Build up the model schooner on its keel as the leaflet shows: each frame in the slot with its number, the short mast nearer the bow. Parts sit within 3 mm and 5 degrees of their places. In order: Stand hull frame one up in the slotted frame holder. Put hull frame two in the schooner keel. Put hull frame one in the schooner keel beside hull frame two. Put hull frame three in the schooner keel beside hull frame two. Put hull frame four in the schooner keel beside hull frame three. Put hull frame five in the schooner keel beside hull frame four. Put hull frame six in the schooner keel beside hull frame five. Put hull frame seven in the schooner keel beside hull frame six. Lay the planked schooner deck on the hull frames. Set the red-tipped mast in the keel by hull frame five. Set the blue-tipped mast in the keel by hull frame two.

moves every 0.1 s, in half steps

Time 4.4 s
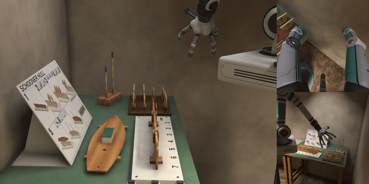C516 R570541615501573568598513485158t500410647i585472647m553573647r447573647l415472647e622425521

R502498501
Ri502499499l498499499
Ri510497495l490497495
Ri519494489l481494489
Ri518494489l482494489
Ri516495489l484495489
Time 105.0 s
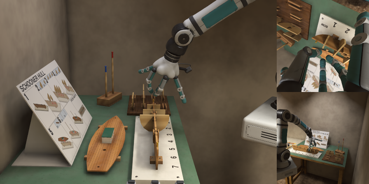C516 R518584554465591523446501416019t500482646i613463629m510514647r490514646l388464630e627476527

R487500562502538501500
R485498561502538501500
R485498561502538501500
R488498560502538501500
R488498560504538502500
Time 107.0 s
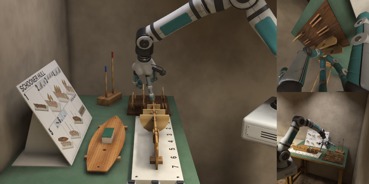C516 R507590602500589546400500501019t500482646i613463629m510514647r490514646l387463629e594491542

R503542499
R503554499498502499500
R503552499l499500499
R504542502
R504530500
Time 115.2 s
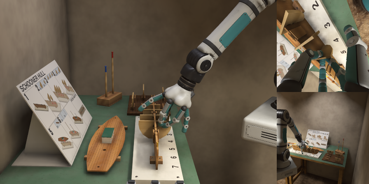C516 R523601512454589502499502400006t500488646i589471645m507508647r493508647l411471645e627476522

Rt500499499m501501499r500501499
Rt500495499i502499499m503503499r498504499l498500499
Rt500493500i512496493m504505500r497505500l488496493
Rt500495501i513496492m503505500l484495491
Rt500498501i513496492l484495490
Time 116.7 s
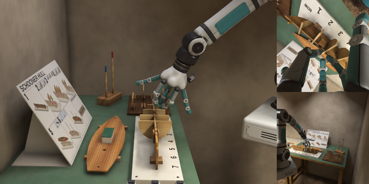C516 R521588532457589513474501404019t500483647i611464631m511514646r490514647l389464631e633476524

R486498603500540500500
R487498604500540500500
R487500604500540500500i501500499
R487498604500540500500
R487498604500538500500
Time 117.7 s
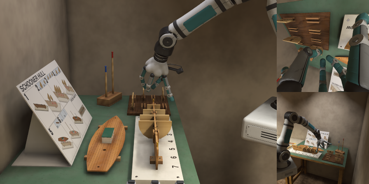C516 R513589588476591535416499445019t500483647i611464631m511514646r490514647l389464631e613481535

R488498602500538500500
R486498602500538500500
R486498603500538500500
R487498604500538500500
R488498602498538499500
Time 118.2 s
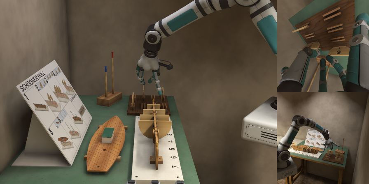C516 R510589616490591540403500478019t500483647i611464631m511514646r490514647l389464631e600489546

R488498602498538499500
R490504590500534500500
R492514565502524501500
R496516538502514501500
hold
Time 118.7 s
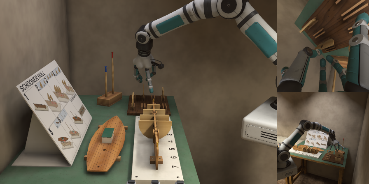C516 R507592634500592540400500501019t500483647i611464631m511514646r490514647l389464631e589500557

R503500503
hold
hold
R502520501500500500500
R503540499
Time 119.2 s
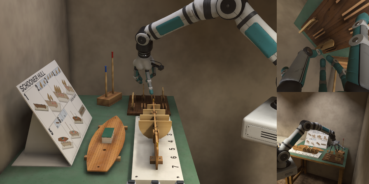C516 R507595634500591540400500501019t500483647i611464631m511514646r490514647l389464631e589501558

R503550499
R503546499
R503538499
R502528501
R502512501500500500500
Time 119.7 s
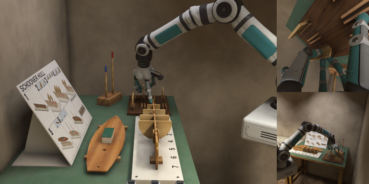C516 R507605634500591540400500501019t500483647i611464631m511514646r490514647l389464631e586504559

hold
hold
Rt500502500m499499500r501498500
Rt500505500m497497500r503496500
Rt500505500r503496500
Rt500505500m497496500r504495500
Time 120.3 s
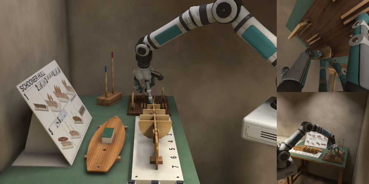C516 R507605634500591540400500501012t500487647i611464631m509512646r491511647l389464631e586505559

Rt500505500m497496500r504495500
Rt500505500m497496500r504495499
Rt500500499m497496500r501499499
Rt500501499m499498499r502497498
Rt500509495i500500499m496494496r506492495l500500499
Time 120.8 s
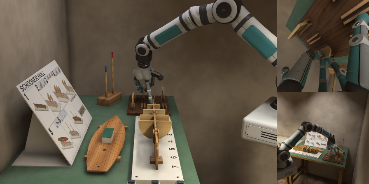C516 R507605634500591540400500501006t500489647i611464631m507509647r493509648l389464631e586505559

Rt500516491i498501502m492490491r510488491l502501502
Rt500520487i495502505m489487489r512484488l505502504
Rt500519488i494502505l506502505
Rt500518488i494502505m490487490l506502505
Ri495502504l506502505
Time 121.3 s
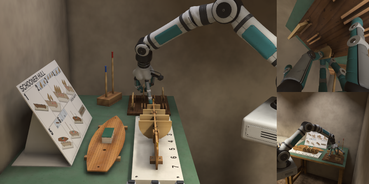C516 R507605634500591540400500501003t500492646i604466637m506508646r494508647l396467637e586505559

Ri496501503
R503494499
R503472499
R503448499
R505426489500496500500
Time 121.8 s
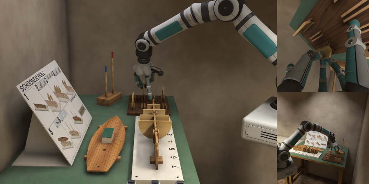C516 R507598633500591540400500500003t500492646i601467640m506508646r494508647l400468640e587503559

R508420473500492500500
R509426451500484500500
R511438433500478500500
R513452418500474500500
R514464412500470500500
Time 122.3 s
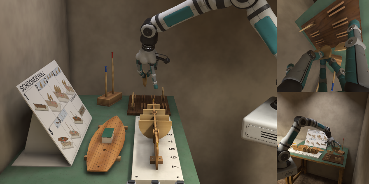C516 R509583619494591540401500485003t500492646i601467640m506508646r494508647l400468640e598491548

R515476406500468500500
R516482402500468500500
R517488400498466499500
R517494400498466499500
R515498399500466500500
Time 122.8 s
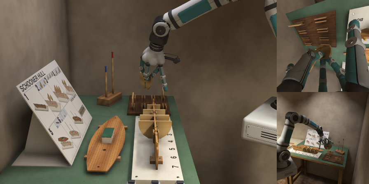C516 R512579593482591537411501455003t500492646i601467640m506508646r494508647l400468640e611481536

R516498397500466500500
R517498396498466499500
R516498397498464499500
R515498399499464502500
R518498398499466502500
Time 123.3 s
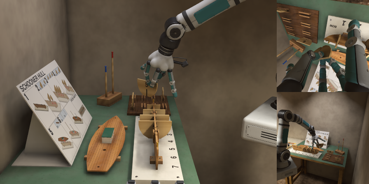C516 R516579562470591529432501427003t500492646i601467640m506508646r494508647l400468640e624477528

R516498397498466499500
R516498397498466499500
R516498397500464500500t500517489i499500501r511484487
R516498397500464500500
R515498399498466499500
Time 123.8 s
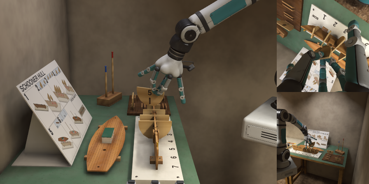C516 R520579534463591519458502409003t500491646i599468640m506508646r494508647l400468640e633475525

R515498399498466499500
R514498398497464501500
R514498398499464502500
R515498399500466500500
R514500403498466499500
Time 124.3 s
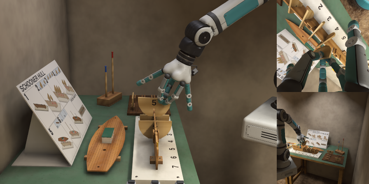C516 R523579509459591508486502401003t500491646i599467640m506508646r494508647l400468640e637475524

R512510426498474499500
R508518453498484499500
R504516478498492499500
hold
hold
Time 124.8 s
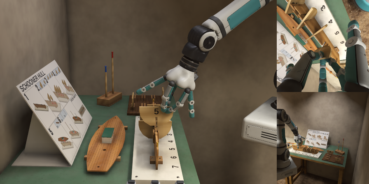C516 R524582497459591501500501400003t500491646i599467640m506508646r494508647l400468640e636475523

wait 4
R499498502
hold
hold
hold
R504506502499500502500
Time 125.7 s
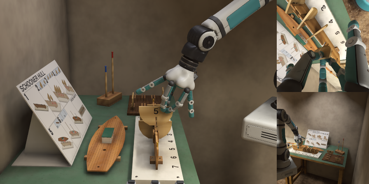C516 R524582497459591501500501400003t500491646i599467640m506508646r494508647l400468640e635475523

R504514502498500504500
R504520502
R502522501
R502528501
R502532501
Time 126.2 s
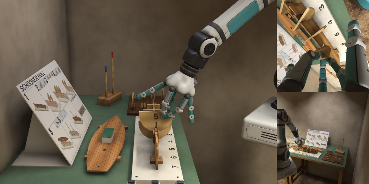C516 R524587497457590500500500400003t500491646i599467640m506508646r494508647l400468640e633476522

R502530501
R502528501t501517489m489488490r512483487
R502532501
R501536503
R501536503
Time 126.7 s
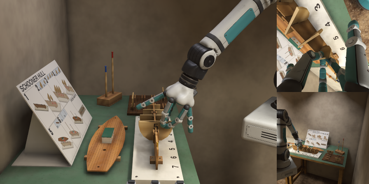C516 R524597497457590500500500400003t500491646i599467640m506508646r494508647l400468640e627476520

R502528501
R502514501
hold
hold
Rt500509495m495494496r506491494
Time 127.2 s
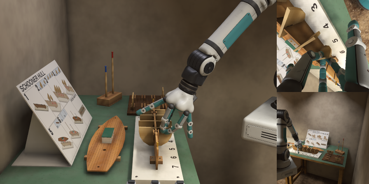C516 R524601497457590500500500400003t500491646i599467640m506508646r494508647l400468640e624477519

Rt500500499m499500500r500499500
Rt500499500m500501500r500501500
Rm500501500r500501500
Rt500500499m500501499r500500499
Rt500499499m500501499r499500499
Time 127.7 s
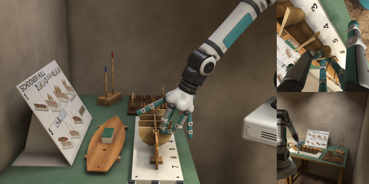C516 R524601497457590500500500400008t500489647i599467640m508510647r493510648l400468640e625477519

Rt500495499i501500499m502503499r497503499l499500499
Rt500492500i507498495m503504500r496506499l493498495
Rt500494500i508498494
Rt500497501i508497493r498503500l492497493
R502496501i507498493l493497494
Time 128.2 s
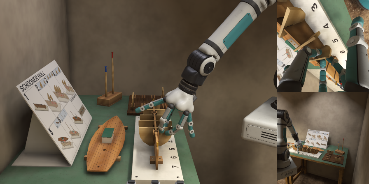C516 R524601497457590500500500400019t500482646i606466636m510514646r490515646l394466635e624477519

R503494499i507498493l494498494
R505482498i508498493
R504462500
R500444509500502500500i504499496
R494438522500508500500i502499498l498499498
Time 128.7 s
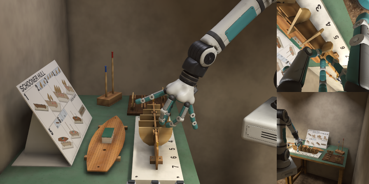C516 R524592498457590501499500400020t500482647i611464631m511514647r489515647l392465633e630476521

R489446539500518500500l498499498
R484462559500526500500i503499497
R480478572502532501500i501499498
R478490578502536501500
R477496580502538501500i502499498
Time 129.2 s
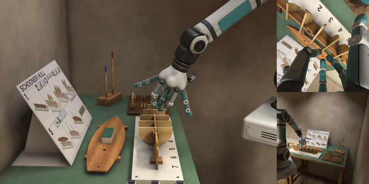C516 R519585513458590511476501403020t500482647i610464632m511514647r489515647l392465634e631476523

R478498582502538501500i502499498
R478498582502536501500
R478498582501536503500i501500499
R476500581501536503500i501500499
R476498581502538501500
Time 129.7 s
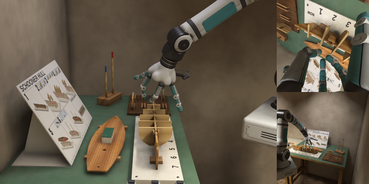C516 R512585537465590526442501419020t500482647i612463630m511514647r489515647l392465634e624477524

R478498582502538501500
R478498582502536501500
R476498581502536501500
R477498580502538501500
R479498580502538501500
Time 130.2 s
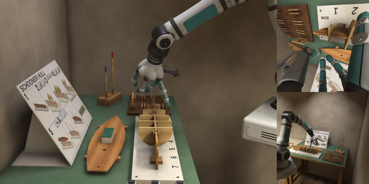C516 R506585559476590537417501444020t500482647i613463629m511514647r489515647l392465634e612480527

R478498582501536503500
R476498581501536503500
R476498581502536501500
R478498582502536501500
R478498582502536501500
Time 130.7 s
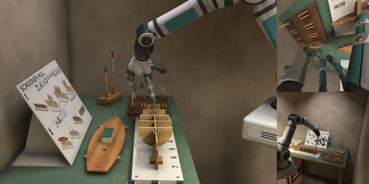C516 R499585582489589543403501474020t500482647i613463629m511514647r489515647l392465634e599487534

R479500580502536501500
R477504580501536503500
R482516569501530503500
R488532545502520501500
R494530522502510501500
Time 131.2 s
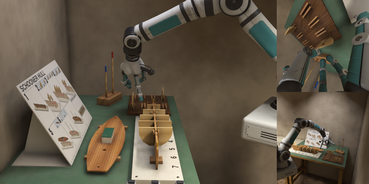C516 R494590598500589545400500500020t500482647i613463629m511514647r489515647l392465634e586497542

R501514507
hold
R504498500500500500500
hold
hold
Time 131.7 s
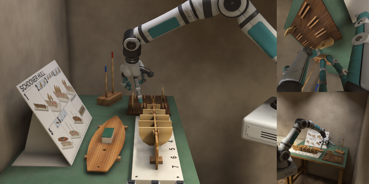C516 R494591599500589545400500501020t500482647i613463629m511514647r489515647l392465634e585498542

hold
R503496499
hold
R503496499
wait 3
R504522500
R504544500
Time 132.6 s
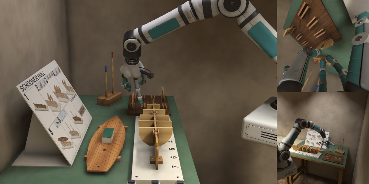C516 R494594598501589545400500501020t500482647i613463629m511514647r489515647l392465634e585498542

R502556501
R502552501
R503542499
R504530500
R503514499
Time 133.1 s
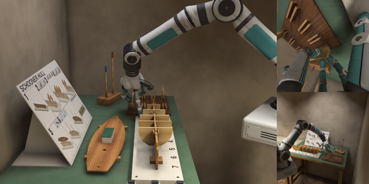C516 R494606598501589545400500501020t500482647i613463629m511514647r489515647l392465634e581502543

hold
hold
Rt500502500m499499500r501499500l495498495
Rt500506500m497496500r503496500
R504498502
Rt500506500m497496500r503496500l496499496
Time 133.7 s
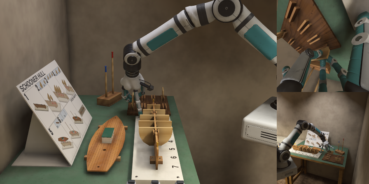C516 R494606598500589545400500501011t500487647i613463629m508511647r492512647l391464633e581502543

Rt500506500m497496500r503496500
Rt500506500m497496500r503496500
Rt500503500r503495500
Rt500505497m497496497r503496497
Rt500512492i495502504m493491493r506491493l499500499
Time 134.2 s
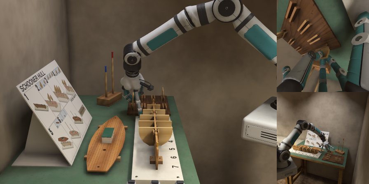C516 R494606598500589545400500501005t500491648i612463629m507509648r493509648l391465633e581502543

Rt500518487i494502505m490487489r510487489l502501502
Rt500519487i494502505m490486489r510487489l504501504
Ri494502505m490486489r510486489l505502504
Ri494502505l505501504
Ri494502504l505502504
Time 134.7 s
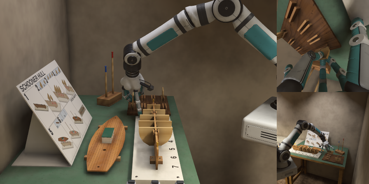C516 R494606598500589545400500501003t500492646i604466636m506508647r494508646l397467638e581502543

Ri494502504
R502492501i494502504l502501501
R503470499i493502504
R503442497i493502504
R507422481500494500500i494502503
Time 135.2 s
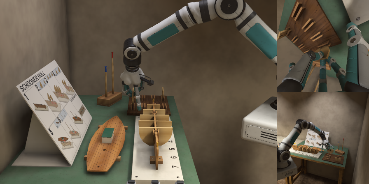C516 R494600598500589546400500501003t500492646i595469642m506508647r494508646l404469643e583500543

R513420462500486500500i494502503
R519430438500476500500
R525444421500470500500
R527462411500466500500
R527476407500464500500
